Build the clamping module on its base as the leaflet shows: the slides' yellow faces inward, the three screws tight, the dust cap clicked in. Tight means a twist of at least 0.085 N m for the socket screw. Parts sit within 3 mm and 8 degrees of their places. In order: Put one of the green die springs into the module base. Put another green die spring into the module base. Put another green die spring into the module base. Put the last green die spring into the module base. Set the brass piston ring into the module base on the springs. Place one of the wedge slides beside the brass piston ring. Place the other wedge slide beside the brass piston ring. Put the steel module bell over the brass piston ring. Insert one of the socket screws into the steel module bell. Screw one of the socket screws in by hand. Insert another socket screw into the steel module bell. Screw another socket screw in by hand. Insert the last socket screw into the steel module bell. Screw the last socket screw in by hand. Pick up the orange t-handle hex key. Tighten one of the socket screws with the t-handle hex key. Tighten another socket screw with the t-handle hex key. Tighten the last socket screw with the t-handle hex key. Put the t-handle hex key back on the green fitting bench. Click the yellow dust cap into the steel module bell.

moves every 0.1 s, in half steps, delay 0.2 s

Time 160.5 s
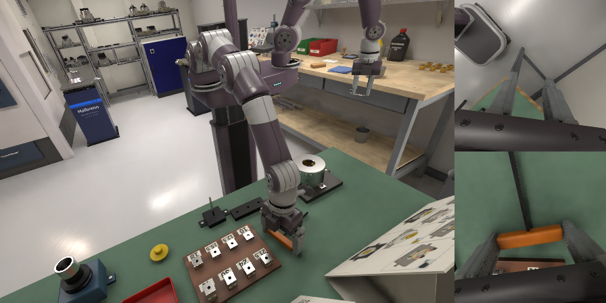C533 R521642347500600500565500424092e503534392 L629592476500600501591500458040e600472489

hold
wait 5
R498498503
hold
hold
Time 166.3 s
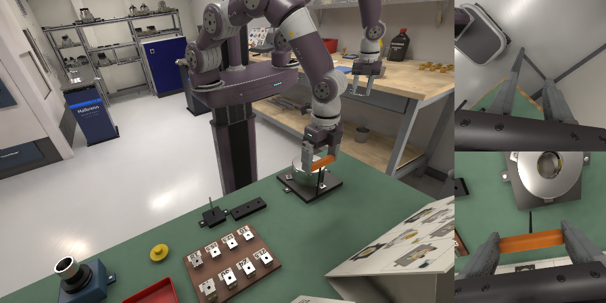C533 R555604382500600501589499546089e522495415 L629592476500600501591500459040e600472489

hold
R503494507498482499490
R506490512498464499500
R507486517500448500500
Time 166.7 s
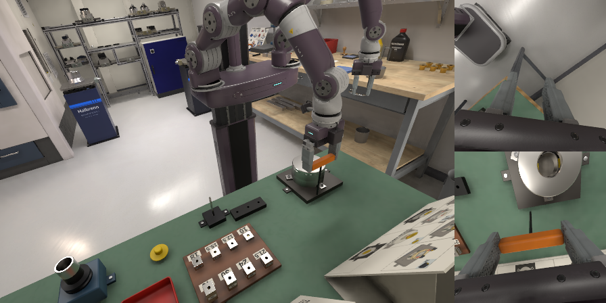C533 R556603382500600500586499551089e522495416 L629592476500600501591500458040e600472489

R511486520500438500500
R512488518500434500500
R509490519500432500500
R509494521500432500500
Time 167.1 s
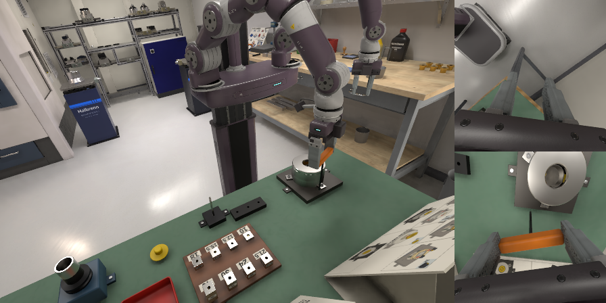C533 R558601385500600500560499580089e523493418 L629592476500600501591500458040e600472489

R512498525498434499500
R511504522500438497500
R507508517501444498500
R504508512500462500500
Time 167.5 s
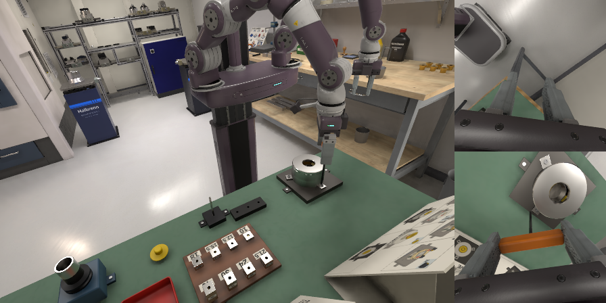C533 R562601390501600501506499600089e524493421 L629592476500600501591500458040e600472489

R501508508498482499500
hold
R498500503500498500500
hold
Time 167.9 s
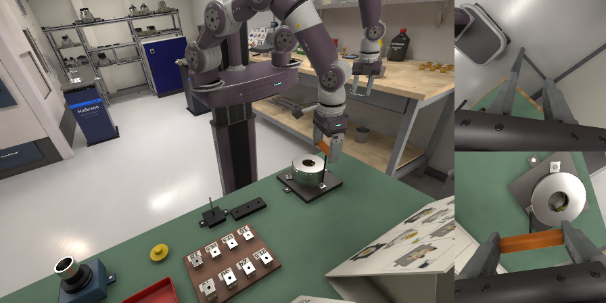C533 R563603392501600501487500599089e525494421 L629592476500600501591500458040e600472489

hold
R496502499
R496508499
R496508499
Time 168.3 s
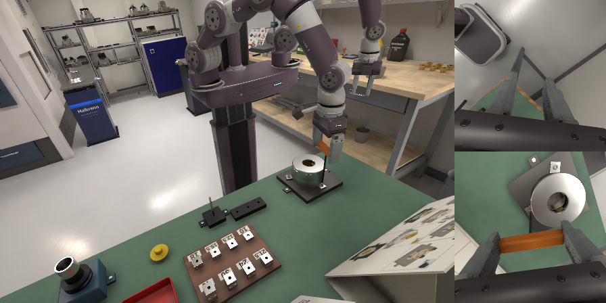C533 R563603392501600501487499599089e526494421 L629592476500600501591500458040e600472489

R497506500500504500500
R498504503500524500500
R497502505500546500500
R497502505501554498500
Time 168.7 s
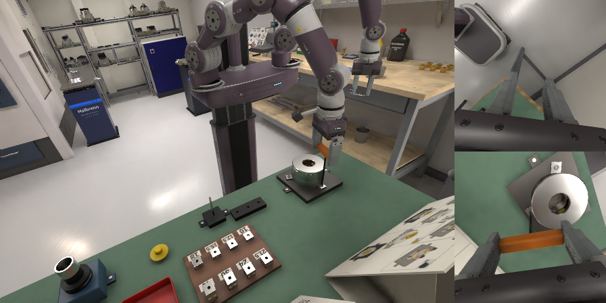C533 R563605392501600501491499600089e526495421 L629592476500600501591500458040e600472489

R498502503501556498500
R498502503501558498500
R498500503503556500500
R498498503501554498500
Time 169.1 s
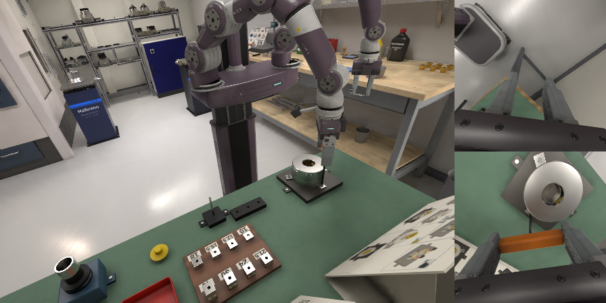C533 R563605393501600500538500593089e526495421 L629592476500600501591500458040e600472489

R498498506500556500500
R499500504500558500500
R498500503501558498500
R498500503501556498500
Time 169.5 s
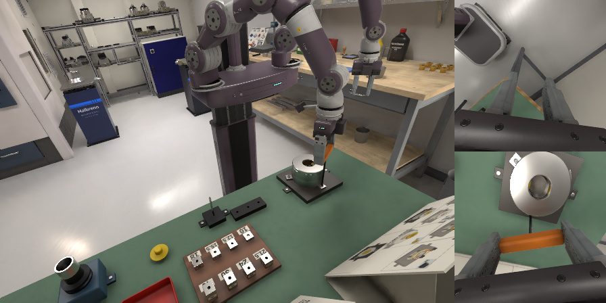C533 R563605394501600499573500569089e527495422 L629592476500600501591500458040e600472489

R500500503501554498500
R499500502501534498500
R498500503501514498500
hold
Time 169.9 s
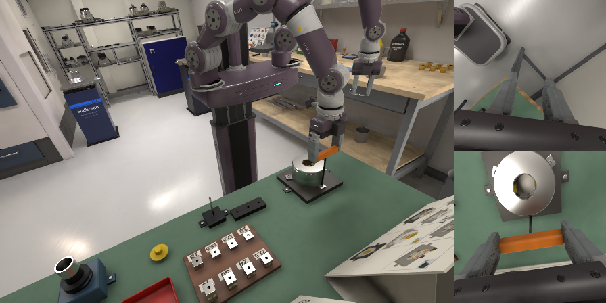C533 R563605394501600499591500541089e527495422 L629592476500600501591500458040e600472489

hold
R496498502500494500500
R497494500500488500500
R502482501502490501500
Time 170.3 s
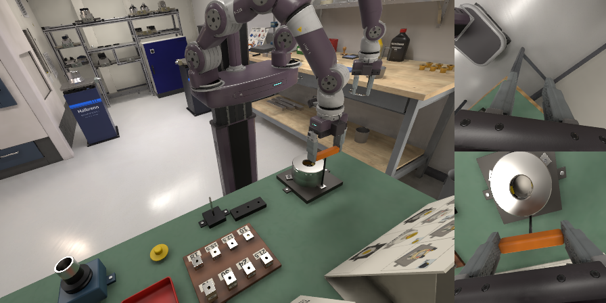C533 R563605394501600499592499540089e527495422 L629592476500600501591500458040e600472489

R510470502502494501500
R531468512501494498500
R550472526498492499500
R550482554498488499500
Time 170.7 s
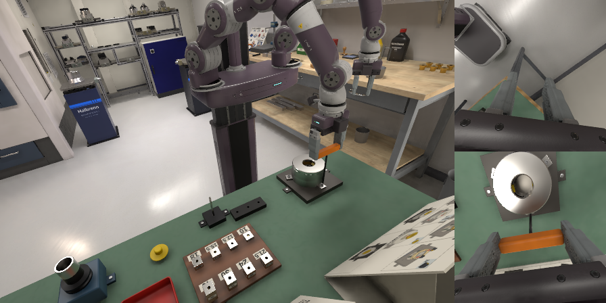C533 R565602394501600500589499546089e527493424 L629592476500600501591500458040e600472489

R536494581501488498500
R509498595501488498500
R483498593500488500500e507468546 Le499500502
R457504575502488501500
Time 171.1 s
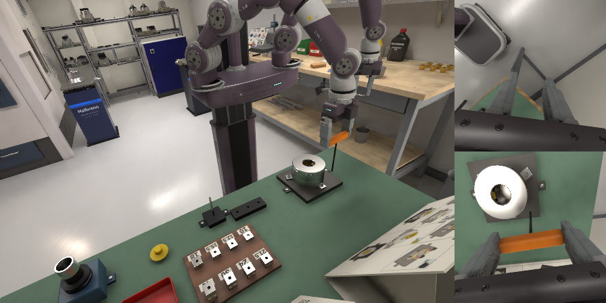C533 R575599411501600499584500554089e531491434 L629592476500600501591500458040e600472489

R446512550503490500500
R454516524501492498500
R471514507
R484508501
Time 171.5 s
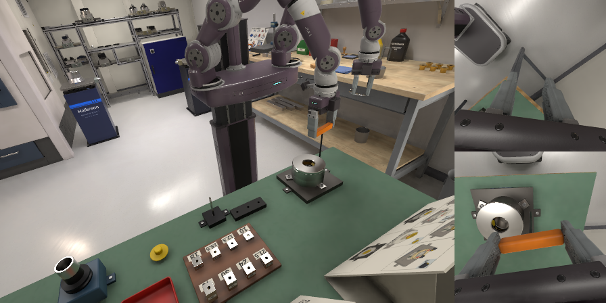C533 R566601422502600499580499561089e529486438 L629592476500600501591500458040e600472489

hold
R497498500499500502500
hold
hold
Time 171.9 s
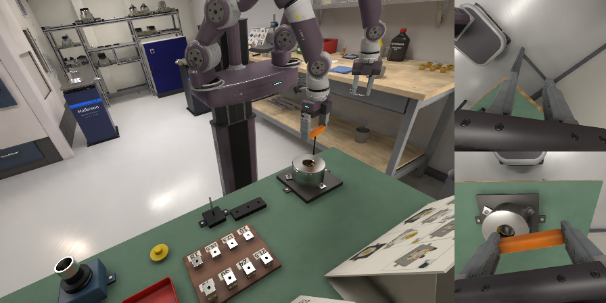C533 R564602422501600500579499561089e529486438 L629592476500600501591500458040e600472489

hold
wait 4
R497504500
R497510500
R497510500
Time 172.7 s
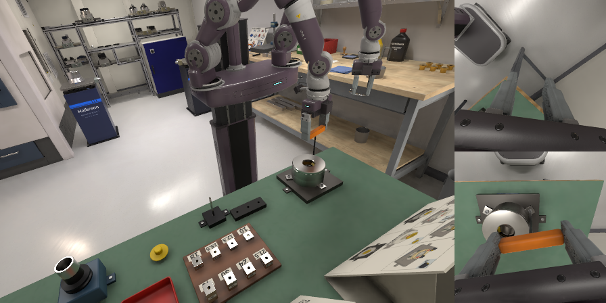C533 R564603422501600499579500561089e530486438 L629592476500600501591500458040e600472489

R497508500501504498500
R497504500501524498500
R499502502500544500500
R500502503500554500500
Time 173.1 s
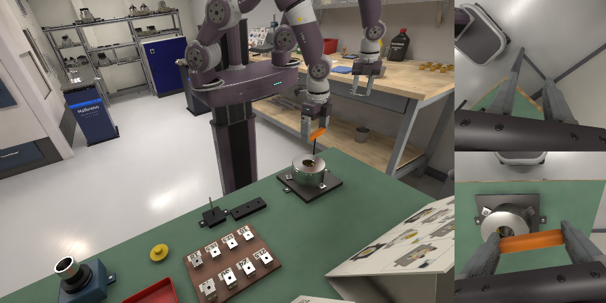C533 R564605422501600499582500557089e531488437 L629592476500600501591500458040e600472489

R500500503501556498500
R502498501501556498500
R500498500503556500500
R500498500501556498500
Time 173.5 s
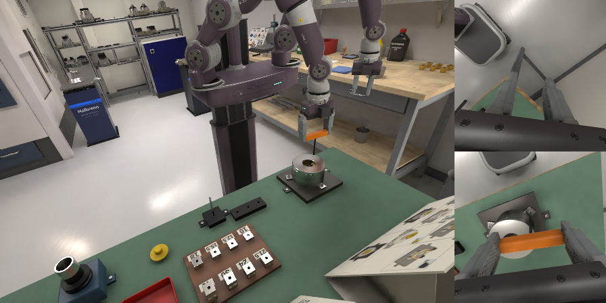C533 R565605422500600499598500520089e531488438 L629592476500600501591500458040e600472489

R500498500500556500500
R500500500500558500500
R500500500501558498500
R500500500501558498500
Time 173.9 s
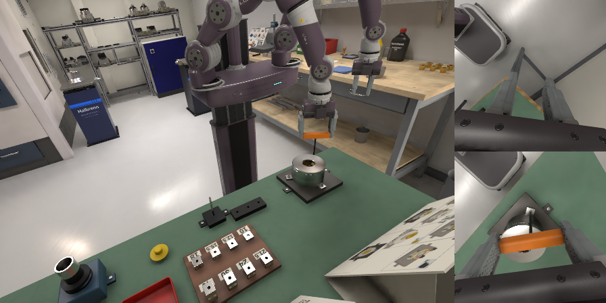C533 R566605422499600499596500472089e532489438 L629592476500600501591500458040e600472489

R500500500500556500500
R497500500500536500500
R497500500
hold
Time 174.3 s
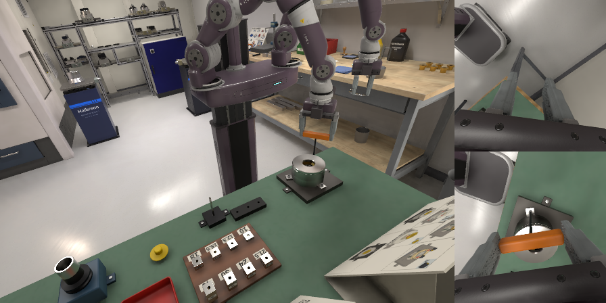C533 R566605422499600500581501442089e532489437 L629592476500600501591500458040e600472489

hold
R496496502498496499500
R495490504498488499500
R494480508500488500500
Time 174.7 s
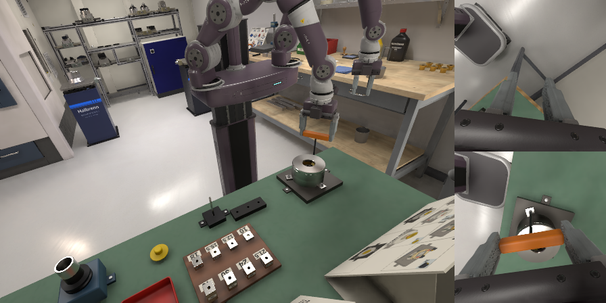C533 R566605422499600499581500442089e532489438 L629592476500600501591500458040e600472489

R487468515502488501500
R465470529500474500500
R441476535500460500500
R419486514500454500500
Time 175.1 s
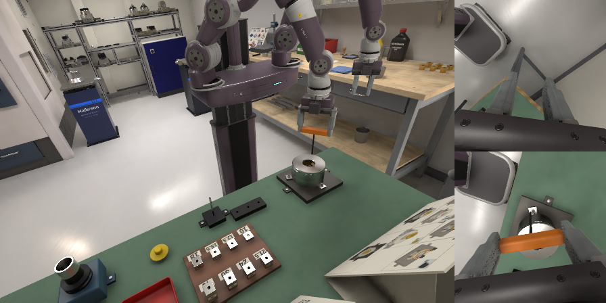C533 R561600426500600499590499457089e528484440 L629592476500600501591500458040e600472489

R408496489500452500500
R410500461500450503500
R422502440500450503500
R452508432499454502500
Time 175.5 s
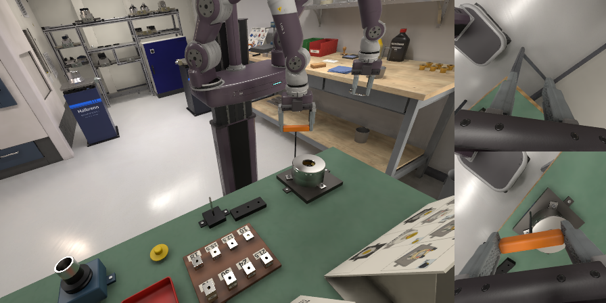C533 R544599424501600500599499489089e519478438 L629592476500600500591500458040e600472489

R478514433497458500500
R496516453497470500500
R503514475497486500500
R501508491
